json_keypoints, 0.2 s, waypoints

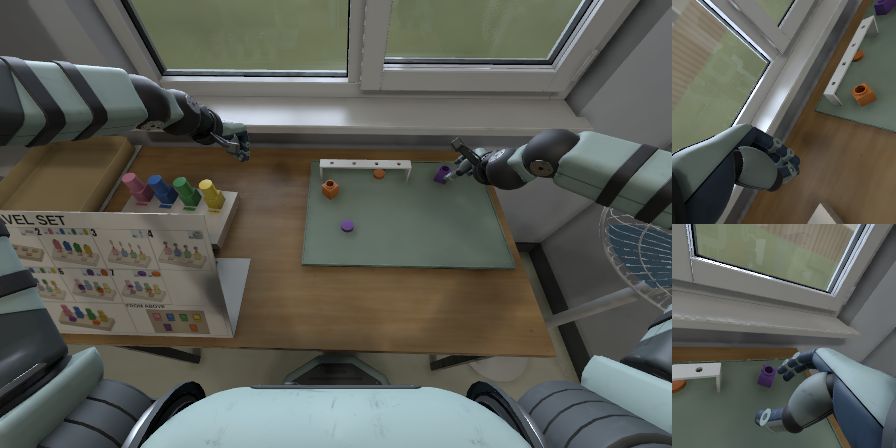R 588 -295 912, 33 37 -87, 74 -67 0, 50, tips 13 8 105, 20 71 106, 6 71 106, -8 34 56. L 599 215 951, -1 2 -100, -96 29 1, 0, tips 13 -35 103, 20 -42 105, 5 -41 105, -9 -35 50. Base. Head 0 57. Camera 124 -8 1398, 54 0 -84, 0 -100 -1
{"right": {"points": [547.7, -339.4, 1016.1, 561.7, -271.1, 912.4, 613.6, -318.2, 912.1], "thumb": [12.7, 7.8, 104.6], "index": [20.1, 70.5, 105.6], "middle": [5.7, 70.6, 105.6], "ring": [-8.1, 34.2, 55.7]}, "left": {"points": [599.4, 212.9, 1070.7, 589.1, 217.9, 950.8, 608.3, 212.1, 950.6], "thumb": [13.3, -35.4, 103.3], "index": [20.4, -42.0, 105.1], "middle": [5.2, -40.7, 104.7], "ring": [-8.6, -34.8, 50.4]}, "base": [0.0, 0.0, 0.000], "head": [0.000, 1.000]}

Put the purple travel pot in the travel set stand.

{"right": {"points": [548.2, -335.9, 1016.9, 562.1, -268.1, 912.8, 614.1, -315.2, 912.7], "thumb": [12.7, 7.6, 104.6], "index": [20.1, 70.7, 105.6], "middle": [5.7, 70.7, 105.6], "ring": [-8.1, 34.2, 55.8]}, "left": {"points": [599.8, 216.8, 1069.5, 589.3, 221.2, 949.6, 608.7, 215.3, 949.4], "thumb": [13.2, -36.8, 102.5], "index": [19.1, -39.7, 104.5], "middle": [5.2, -40.3, 104.5], "ring": [-8.6, -34.8, 50.5]}, "base": [-0.8, -10.4, -0.009]}
